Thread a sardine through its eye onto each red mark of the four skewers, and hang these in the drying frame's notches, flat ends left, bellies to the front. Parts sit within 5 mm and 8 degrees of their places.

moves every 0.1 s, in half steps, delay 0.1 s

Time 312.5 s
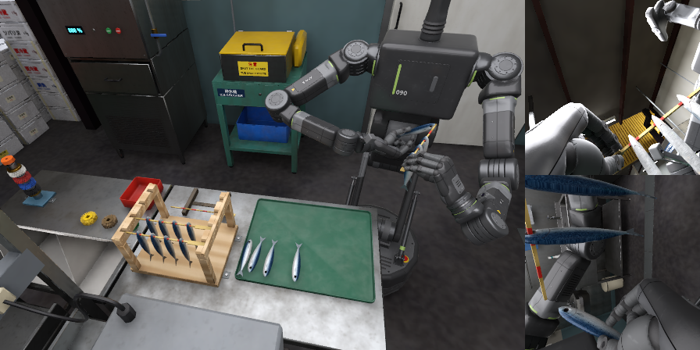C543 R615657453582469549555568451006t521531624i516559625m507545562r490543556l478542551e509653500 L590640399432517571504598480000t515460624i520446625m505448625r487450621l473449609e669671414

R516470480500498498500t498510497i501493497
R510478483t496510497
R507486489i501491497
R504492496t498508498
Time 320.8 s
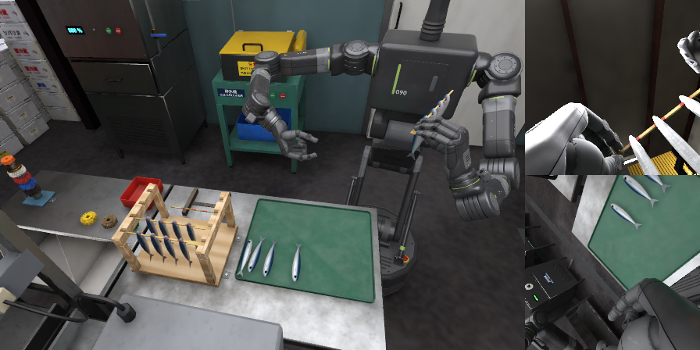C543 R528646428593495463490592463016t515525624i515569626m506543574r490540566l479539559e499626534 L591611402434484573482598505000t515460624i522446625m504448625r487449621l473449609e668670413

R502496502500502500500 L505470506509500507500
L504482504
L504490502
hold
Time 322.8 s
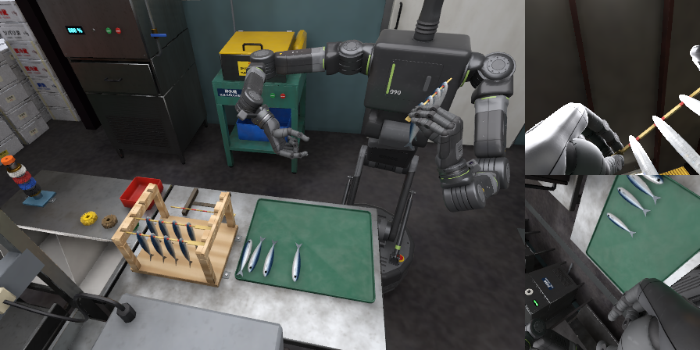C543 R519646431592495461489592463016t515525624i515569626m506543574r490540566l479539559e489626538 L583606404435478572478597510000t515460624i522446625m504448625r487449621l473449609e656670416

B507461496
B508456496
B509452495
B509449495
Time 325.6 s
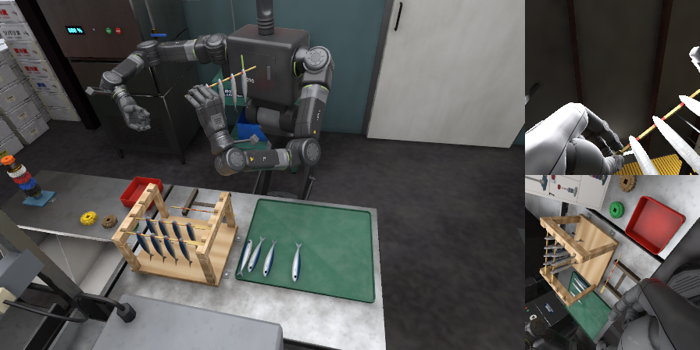C543 R388646480588495453486592464016t515525624i515569626m506543574r490540566l479539559e370626588 L449606448442478578479597512000t515460624i521446625m503448625r487450621l473449609e526670452

Lt501478490m501507496
hold
hold
hold
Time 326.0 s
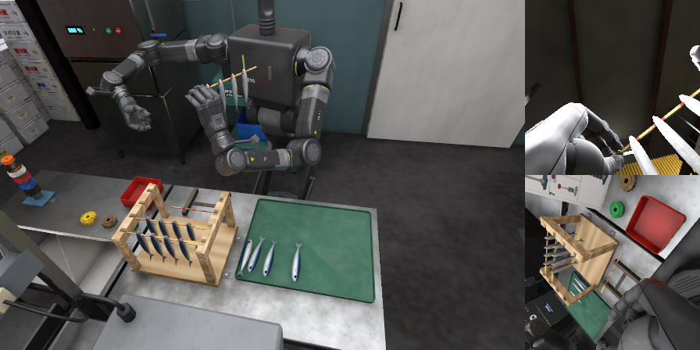C543 R388646480588495453486592464016t515525624i515569626m506543574r490540566l479539559e370626588 L449606448442478578479597512000t515460624i521446625m503448625r487450621l473449609e526670452

hold
hold
hold
hold
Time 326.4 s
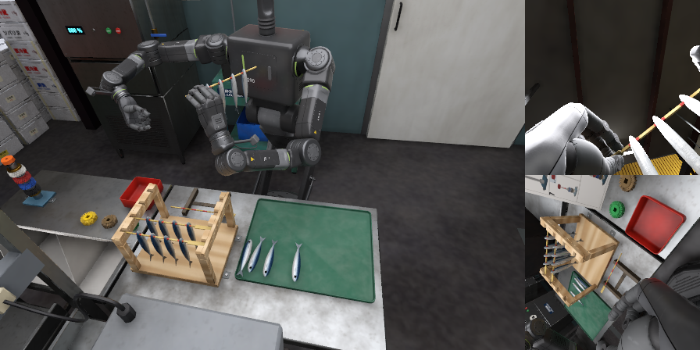C543 R388646480588495453486592464016t515525624i515569626m506543574r490540566l479539559e370626588 L449606448442478578479597512000t515460624i521446625m504448625r487450621l473449609e526670452

hold
Le518486484
Le533472470
Le538462464
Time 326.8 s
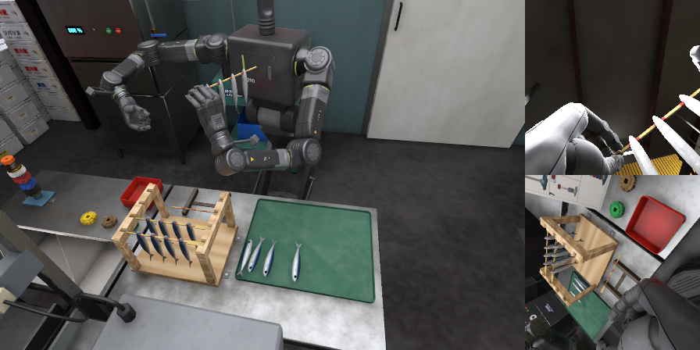C543 R388646480588495453486592464016t515525624i515569626m506543574r490540566l479539559e370626588 L449606448442478578479597512000t515460624i521446625m504448625r487450621l473449609e529668449

Le535460466
Le533458466
Le529454469
Le525452471
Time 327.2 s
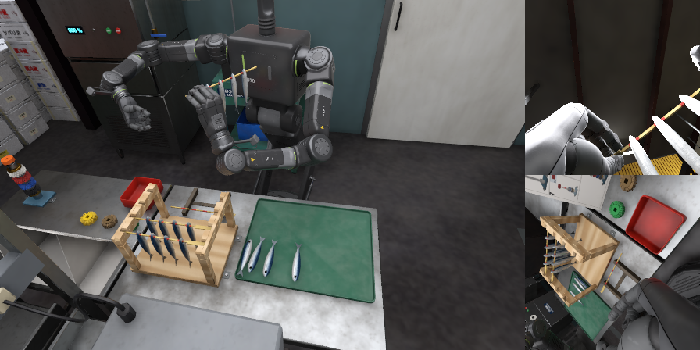C543 R388646480588495453486592464016t515525624i515569626m506543574r490540566l479539559e370626588 L449606448442478578479597512000t515460624i521446625m504448625r487450621l473449609e535659443

Le523450473
Le519450474
Le516448476
Lt501478491i499510496r502506497e514446478
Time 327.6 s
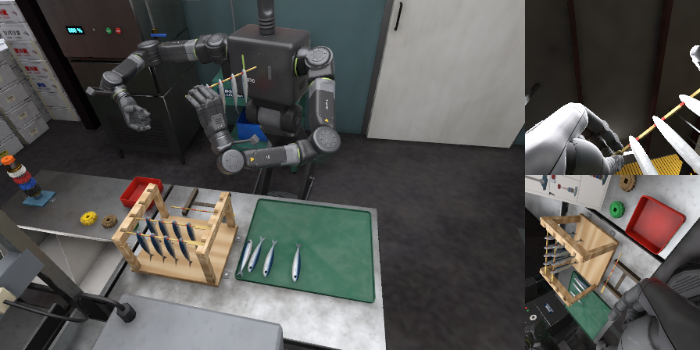C543 R388646480588495453486592464016t515525624i515569626m506543574r490540566l479539559e370626588 L449606448442478578479597512000t515460624i521446625m504448625r487450621l473449609e540649438

Le510444481
Le508442483
Le504444485
L504498500500498500500
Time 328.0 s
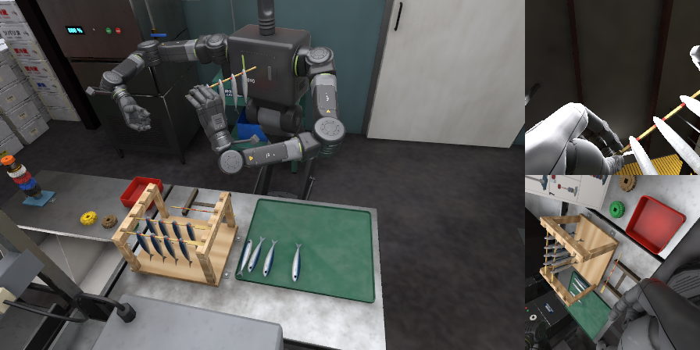C543 R388646480588495453486592464016t515525624i515569626m506543574r490540566l479539559e370626588 L449606448442478578479597512000t515461624i521447625m504448624r488450621l473449609e541638434

L504500500498496498500
L504502498498490498500
L503504494498486498500
L505508489498480498500
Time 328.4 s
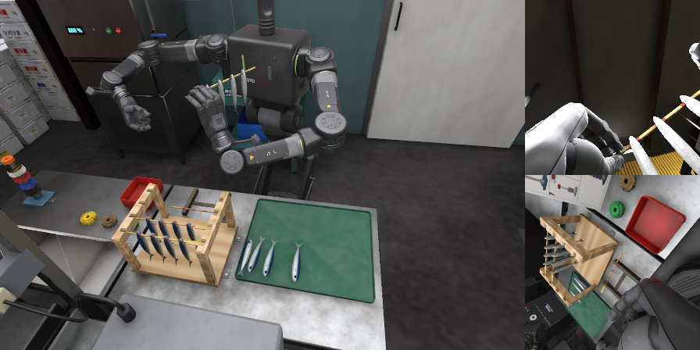C543 R388646480588495453486592464016t515525624i515569626m506543574r490540566l479539559e370626588 L449606447438479576479597510000t515461624i521447625m504448624r488450621l473449609e544637434

L505510487498474496500
L504512485497468494500
L502514484497464494500
L502516482497460494500
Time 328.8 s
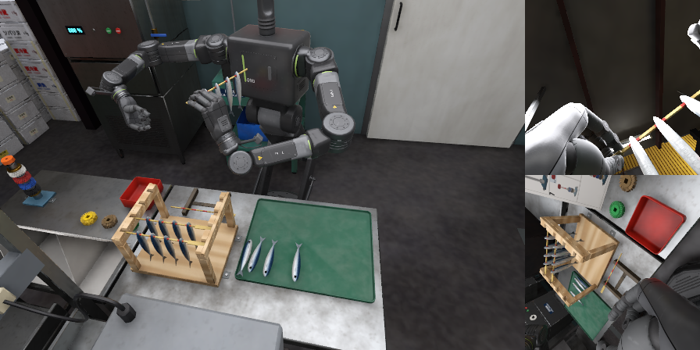C543 R388646480588495453486592464016t515525624i515569626m506543574r490540566l479539559e370626588 L448609444424482563480598504000t515461624i521447625m504448624r488450621l473449609e551639434

L500518480497460494500
L500518480497460494500
L500520480497460492500m501507497r500505497
L500520480497460492500
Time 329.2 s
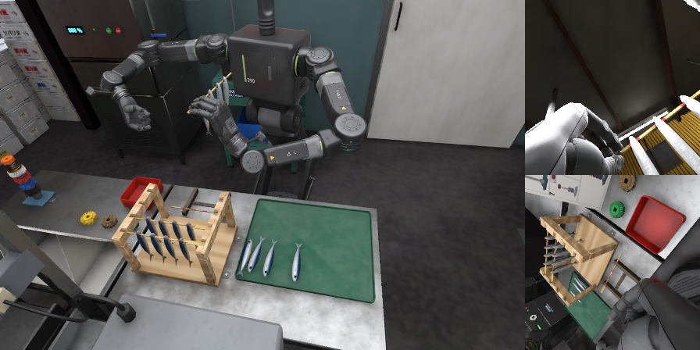C543 R388646480588495453486592464016t515525624i515569626m506543574r490540566l479539559e370626588 L447613439409487540484599497000t515461624i521447625m504448624r488450621l473449609e560642436

L500520480497460492500
L500522478499460492500
L500522478499460492500
L500524478499460492500e522532518
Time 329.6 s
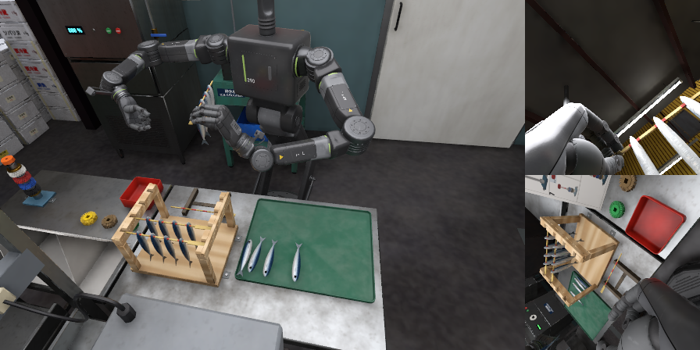C543 R388646480588495453486592464016t515525624i515569626m506543574r490540566l479539559e370626588 L446618433401493514492599492000t515461624i521447625m504448625r487450621l473449609e566647439

L500524480501458494500e516538520
L500526480501458494500e511548525
L500528478501460492500e501560530
L500530478501460492500e496572537
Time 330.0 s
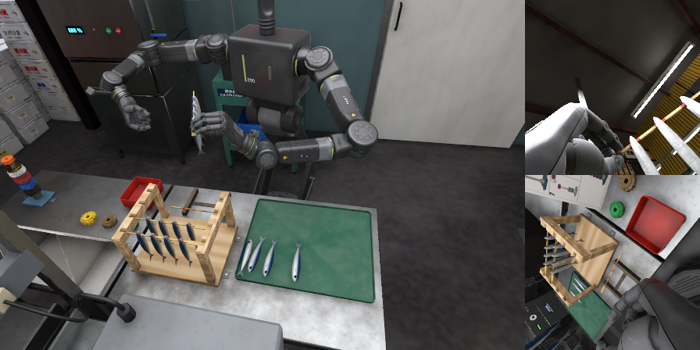C543 R388646480588495453486592464016t515525624i515569626m506543574r490540566l479539559e370626588 L445624428401498486500600491000t515461624i521447625m504448625r487450621l473449609e568656444

L502530478503460494500e487580544
L501534476503458494500e478586553
L501536476503458494500e468586560
L501540476503458494500r501504498
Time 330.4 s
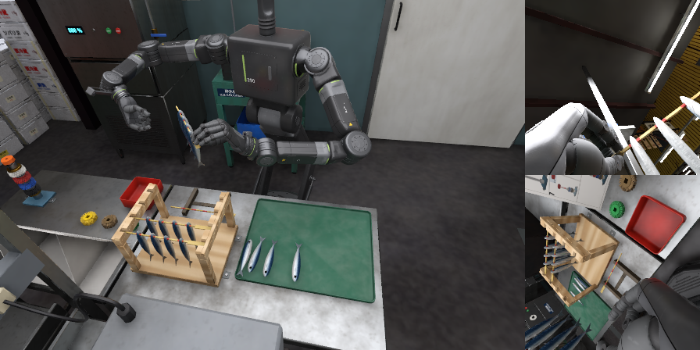C543 R388646480588495453486592464016t515525624i515569626m506543574r490540566l479539559e370626588 L445631422409504460507600494000t515461624i521447625m504448625r487450621l473449609e564672454

L501542476503460494500
L503548474505458493500
L503552474505458493500
L501556474505458493500
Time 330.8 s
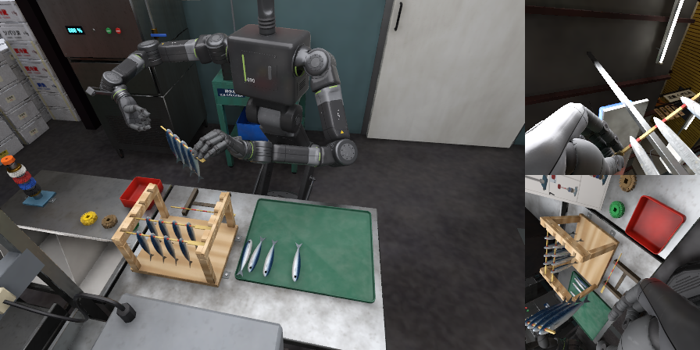C543 R388646480588495453486592464016t515525624i515569626m506543574r490540566l479539559e370626588 L445640416424510436513599500000t515461624i521447625m504448625r487450621l473449609e558684464

L501556476506460495500
L501560476506460495500
L499562476506460497500
L499562476508462497500
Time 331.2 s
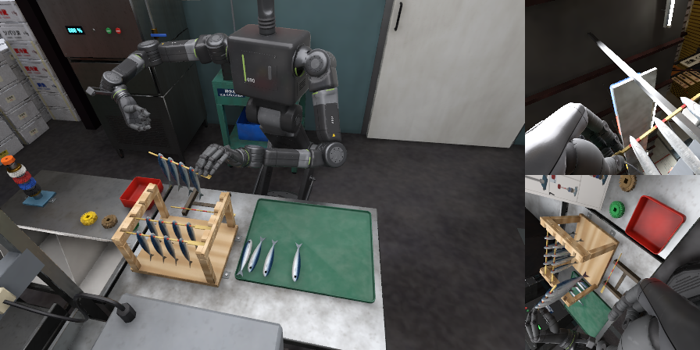C543 R388646480588495453486592464016t515525624i515569626m506543574r490540566l479539559e370626588 L446653410444515418516598507000t514461624i521447625m504448625r487450621l473449609e549690471

L497558476508464497500e448518526
L497554476506470497500e455510515
L497548474504476498500e462500502
L497538474504482500500e470496497
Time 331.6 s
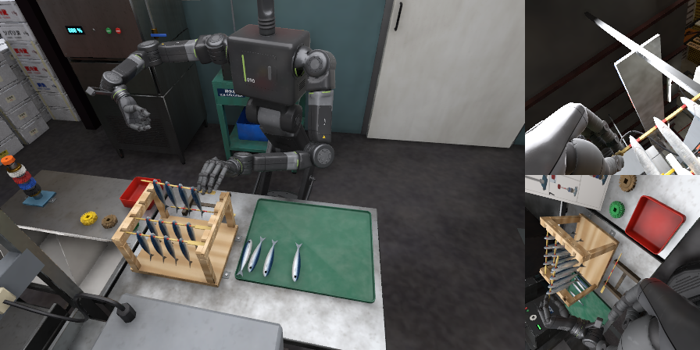C543 R388646480588495453486592464016t515525624i515569626m506543574r490540566l479539559e370626588 L445665405465520408515598515000t514461624i521447625m504448625r487450621l473449609e541692475

L497530476502488500500
L498520480502492500500
L500512484
L501504488
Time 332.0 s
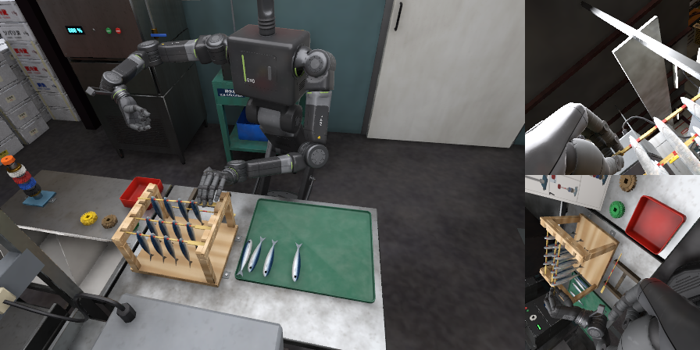C543 R388646480588495453486592464016t515525624i515569626m506543574r490540566l479539559e370626588 L445671400473521406515597518000t514461624i521447625m504448625r487450621l473449609e537691474

L501502494500500502500
L502500498
hold
hold
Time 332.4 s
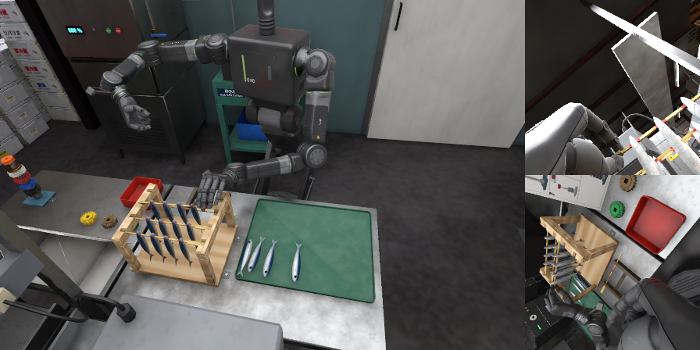C543 R388646480588495453486592464016t515525624i515569626m506543574r490540566l479539559e370626588 L444672398473521406515597518000t514461624i521447625m504448625r487450621l473449609e536691474

hold
L502498500500502502500
L504500500502504502500
L506502499504504502500
L508502499504506502500
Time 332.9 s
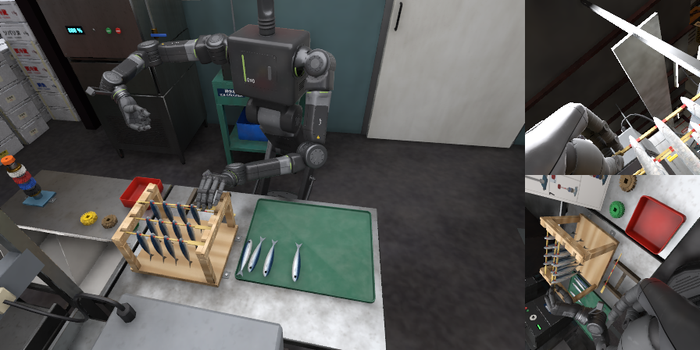C543 R388646480588495453486592464016t515525624i515569626m506543574r490540566l479539559e370626588 L444672398471522407514597518000t514461624i521447625m504448625r487450621l473449609e537691473

L506502499504506502500
L506502499
L504502502502502502500
L504506502502500502500m501508496r501503499
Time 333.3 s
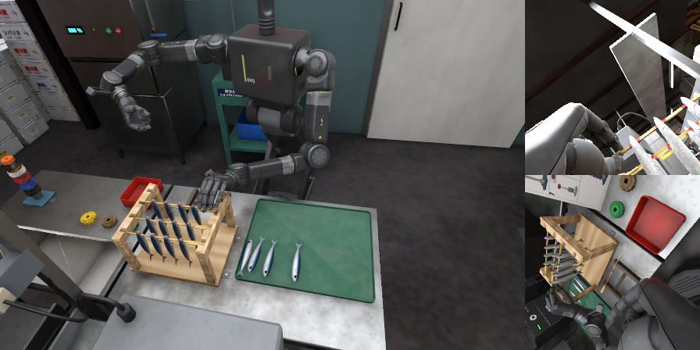C543 R388646480588495453486592464016t515525624i515569626m506543574r490540566l479539559e370626588 L445673398468524408515597520000t514461624i521447625m504448625r487450621l473449609e539691473

L502510502504500500500
L502514500504500498500
L502514500504500498500
L502510502
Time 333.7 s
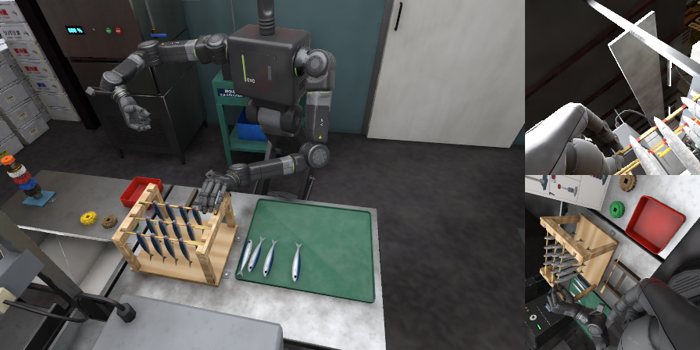C543 R388646480588495453486592464016t515525624i515569626m506543574r490540566l479539559e370626588 L445676398468526409516596522000t515461624i521447625m505448625r487449621l473449609e539691474

L502504502502500500500
hold
hold
hold
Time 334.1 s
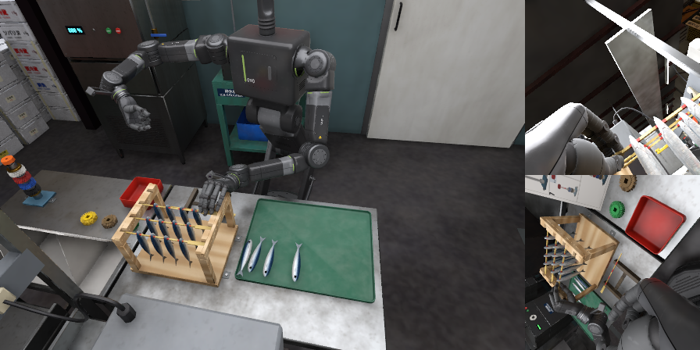C543 R388646480588495453486592464016t515525624i515569626m506543574r490540566l479539559e370626588 L445677398469528409516596523000t515461624i521447625m505448625r487449621l473449609e539692474

Lt501488496i499505498m500504498r500502499
Lt501500500i500501500m500501500r500501500
Lt500501500i500499500m500499500r500499500l500499500
Lt500501500i500498500m500498500r500498500l500498500
Lt500501500i500497500m500497500r500497500l500497500
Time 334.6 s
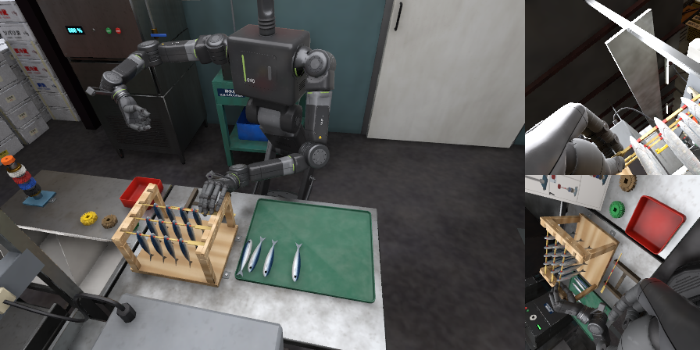C543 R388646480588495453486592464016t515525624i515569626m506543574r490540566l479539559e370626588 L445677398469528409516596523002t515464625i521446625m505447625r487449621l473449609e539692474

Lt500502499i500497500m500497500r500496500l500496500
Lt500508499i500492500m500490500r500489500l499489500
Lt500509499i500492500r500489500l500489500
Lt500508499r500491500
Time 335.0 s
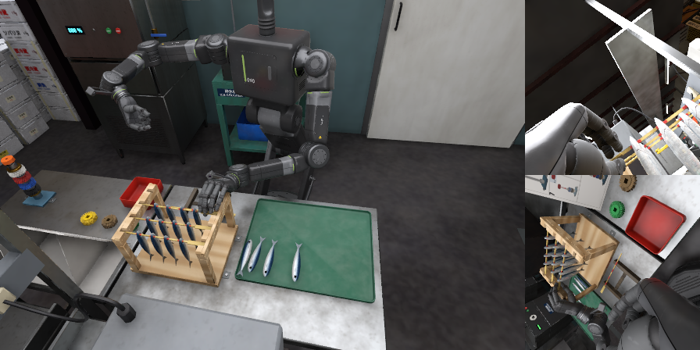C543 R388646480588495453486592464016t515525624i515569626m506543574r490540566l479539559e370626588 L445677398469528409516596523013t515468624i521440625m505441625r487441621l473441609e539692474

Lt500503500m499497500l500494500
L504498504i500497500m499497500r500496500l500495500
L507498507
L510496517m500498500
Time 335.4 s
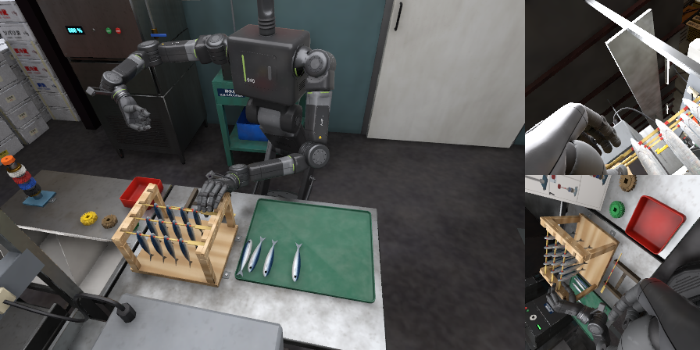C543 R388646480588495453486592464016t515525624i515569626m506543574r490540566l479539559e370626588 L445677398469528409516596523023t515473624i521435625m504435625r487434621l473432609e539692475

L513492531
L513486549
L509480567502500498500e513516531
L501484582506500495500e508518539
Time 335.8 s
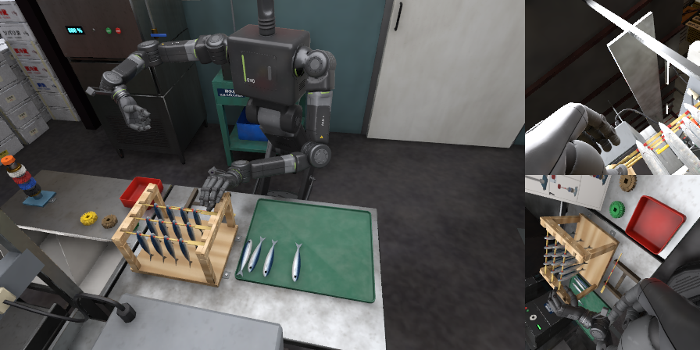C543 R388646480588495453486592464016t515525624i515569626m506543574r490540566l479539559e370626588 L447676405469528409516596524024t515473624i521434625m504434625r487433621l473431609e542694479

L494498593511502493500e499520550
L494526593517500490500e498522561
L499554585523500487500
L511582569529498487500
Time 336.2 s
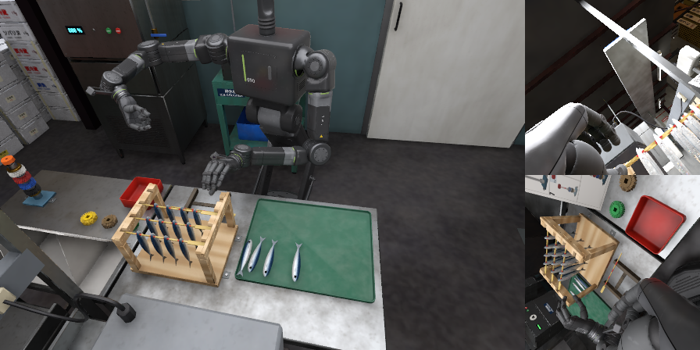C543 R388646480588495453486592464016t515525624i515569626m506543574r490540566l479539559e370626588 L446678424470537412522592532024t515473624i521434625m504434625r487433621l473431609e543699490

L523600550531498485500
L530604535529498485500
L531598523525498487500
L524574516521498490500
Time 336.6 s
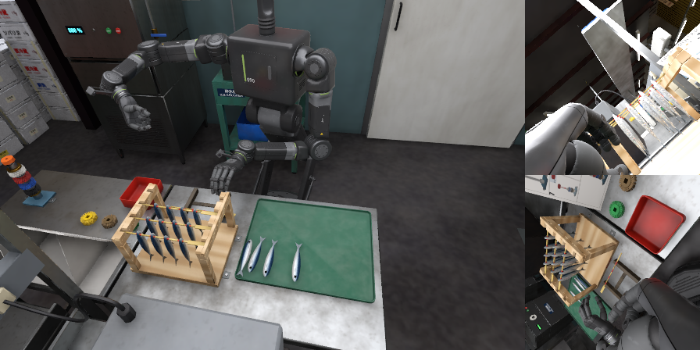C543 R388646480588495453486592464016t515525624i515569626m506543574r490540566l479539559e370626588 L450698434476557421531581549024t515473624i521434625m504434625r487433621l473431609e548701500

L517550508515498492500
L511528505
hold
hold
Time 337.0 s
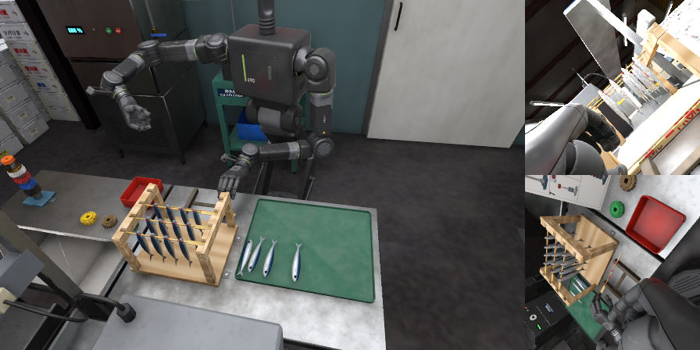C543 R388646480588495453486592464016t515525624i515569626m506543574r490540566l479539559e370626588 L454708436480564426534576556024t515473624i521434625m504434625r487433621l473431609e550701502

hold
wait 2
L500498498
L498498496
hold
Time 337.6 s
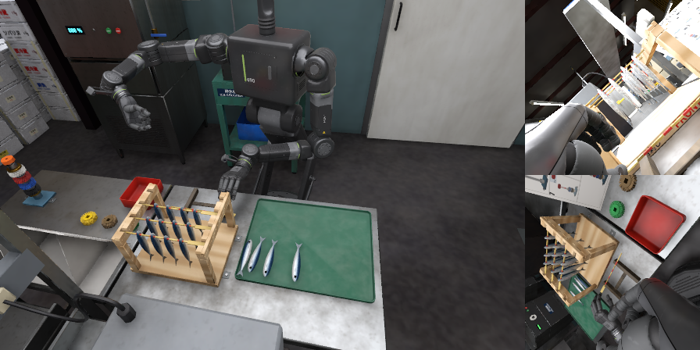C543 R388646480588495453486592464016t515525624i515569626m506543574r490540566l479539559e370626588 L453708435480564426534576556024t515473624i521434625m504434625r487433621l473431609e549701502

hold
hold
L502504496
L501510490
L500520480502498500500
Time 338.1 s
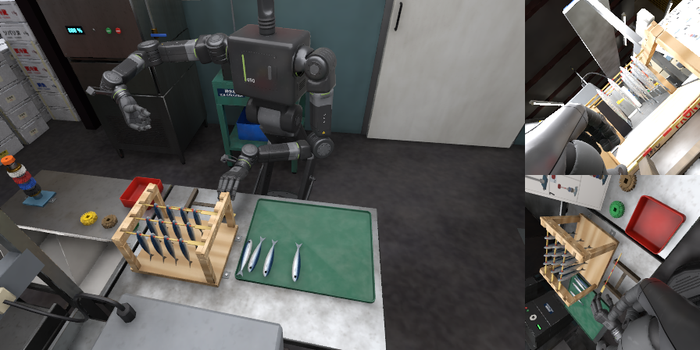C543 R388646480588495453486592464016t515525624i515569626m506543574r490540566l479539559e370626588 L453709435480564426534576556024t515473624i521434625m504434625r487433621l473431609e549701502

L499528474e492498481
L497528472
L497526472500500502500
L498518480
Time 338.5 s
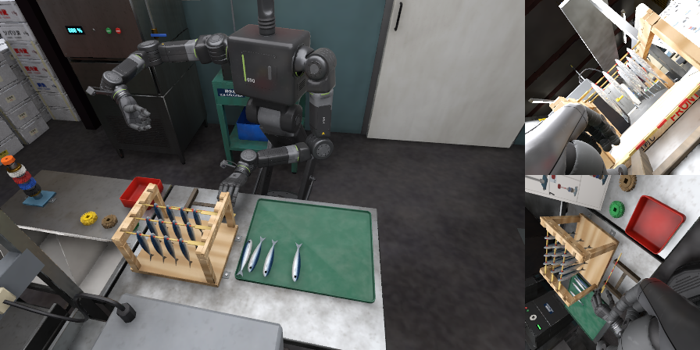C543 R388646480588495453486592464016t515525624i515569626m506543574r490540566l479539559e370626588 L452714430480565426533575557024t515473624i521434625m504434625r487433621l473431609e547701498

L499510488
hold
hold
hold
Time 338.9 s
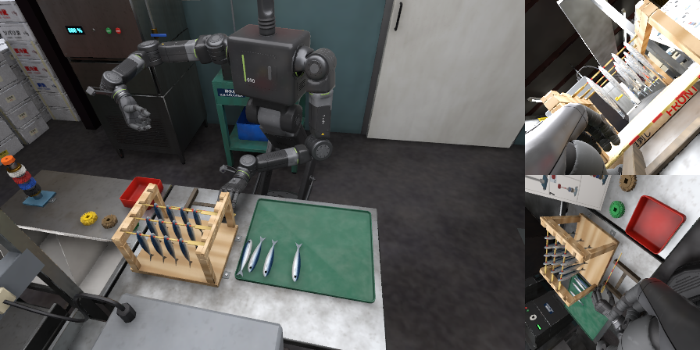C543 R388646480588495453486592464016t515525624i515569626m506543574r490540566l479539559e370626588 L452716428480565426533575557024t515473624i521434625m504434625r487433621l473431609e547700497

Lt500496500i500504500m500504500r500504500l500505500
hold
Lt500496500i500504500m500505500r500504500
Lt500496500i500505500m500505500r500504500l500504500
Lm500505500r500504500l500504500
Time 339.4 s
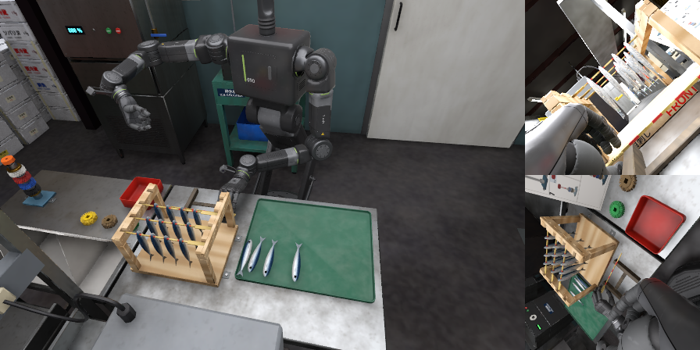C543 R388646480588495453486592464016t515525624i515569626m506543574r490540566l479539559e370626588 L452716428480565426533575557015t515469624i521439625m504439625r487437621l473437609e547700497

Lt500497500i500505500m500505500r500504500l500504500
Lt500497500i500505500m500505500r500504500l500504500
Lt500496500i500505500m500505500r500504500l500504500
Li500505500m500505500r500504500l500504500
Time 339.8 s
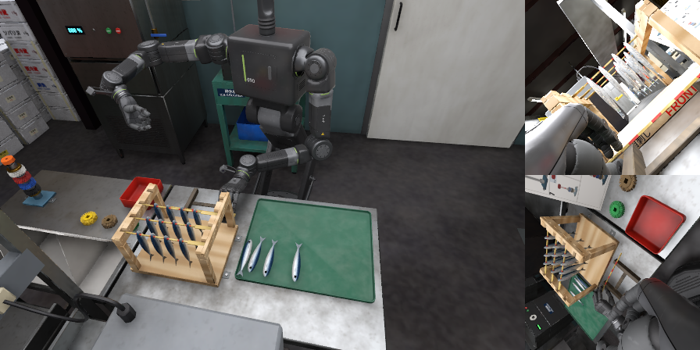C543 R388646480588495453486592464016t515525624i515569626m506543574r490540566l479539559e370626588 L452716428480565426533575557005t515465624i521444626m504445625r487442621l473442609e547700497

Lt500496500i500501500m500504500r500505500l500504500
Lt500496500r500505500l500504500
Lt500499500i500503499m500500499r500506500l500504500
Lt501491497i499509497m500503498r500506500l500505500
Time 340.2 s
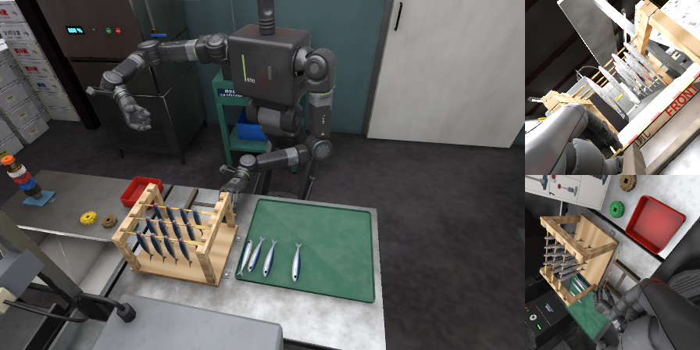C543 R388646480588495453486592464016t515525624i515569626m506543574r490540566l479539559e370626588 L452716428480565426533575557001t515463625i521444626m504448626r487448621l473447609e547700497

Lt502482492i499514495m500505497
Lt503476489i499516494m501507497
Lt502477490
L502494500i498516493r501504498
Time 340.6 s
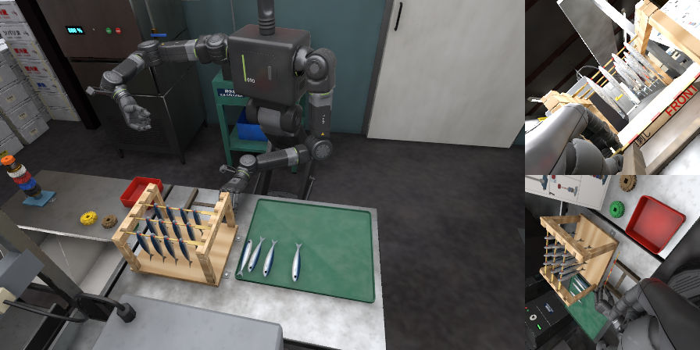C543 R388646480588495453486592464016t515525624i515569626m506543574r490540566l479539559e370626588 L452716428480565426533575557000t516460623i523446626m504449625r487452622l473450609e547700497

L502484500m500507497
L502468504
L505452506
L505448506
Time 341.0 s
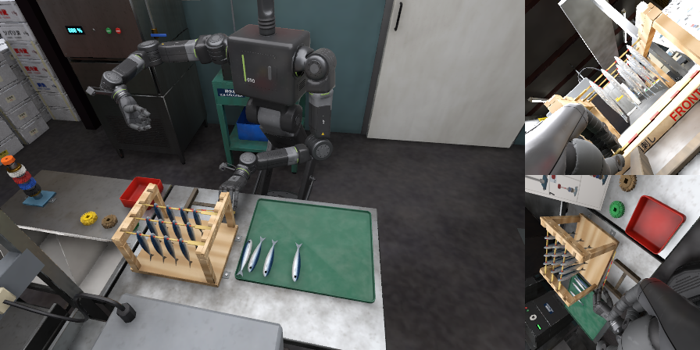C543 R388646480588495453486592464016t515525624i515569626m506543574r490540566l479539559e370626588 L452711429480565426533575557000t516461624i520446626m504450625r487454621l473451609e547701498

L504458504t500484494i500512495m500503498r501500500
L502474502t500485494
hold
hold
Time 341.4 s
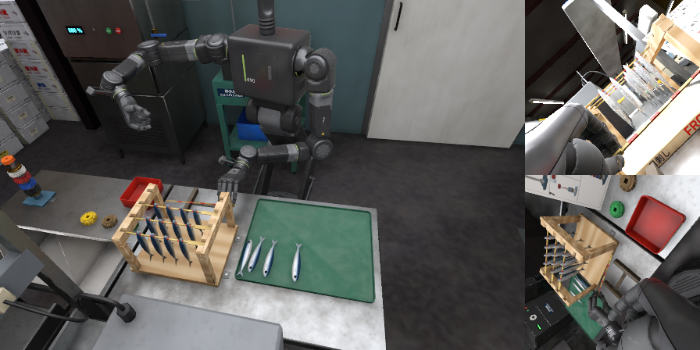C543 R388646480588495453486592464016t515525624i515569626m506543574r490540566l479539559e370626588 L452705429480565426533575557000t516461624i520446626m504450625r488453621l473451609e547701498

L502498500
hold
L502498500
hold
L502498500498502500500
L500496500498504502500
L498492502495510509500
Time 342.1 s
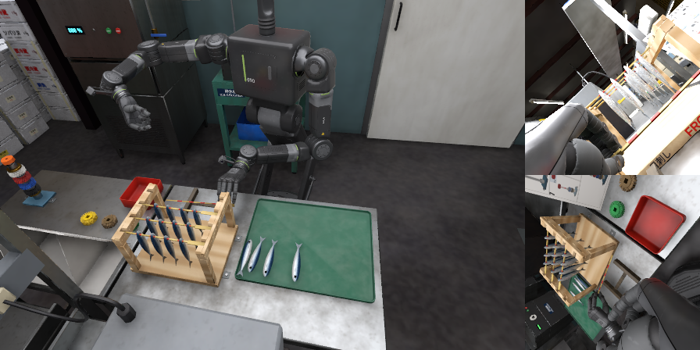C543 R388646480588495453486592464016t515525624i515569626m506543574r490540566l479539559e370626588 L452705429479564426533576556000t516461624i520447626m504450625r488453621l473451609e548701498

L498488504491518513500
L496484504488526517500
L495478507484534522500
L493474507483540526500t499484494
